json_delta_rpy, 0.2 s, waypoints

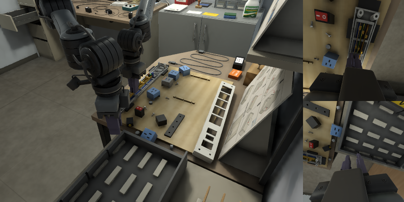R 302 -363 134, 0 0 -100, 50 -87 0, 21. L 173 -96 49, 0 0 -100, -100 0 0, 4. Base. Camera 594 -638 531, -41 66 -63, 86 51 -3

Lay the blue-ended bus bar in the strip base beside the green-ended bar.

{"right": {"rotation": {"roll": 0.1, "pitch": -0.1, "yaw": -0.8}}, "left": {"position": {"x": -0.2, "y": 0.0, "z": -1.3}, "rotation": {"roll": 0.0, "pitch": 0.0, "yaw": 0.1}, "grip": 0.00}, "base": {"forward": 0.4, "left": -0.3, "turn_left": 0.0}}
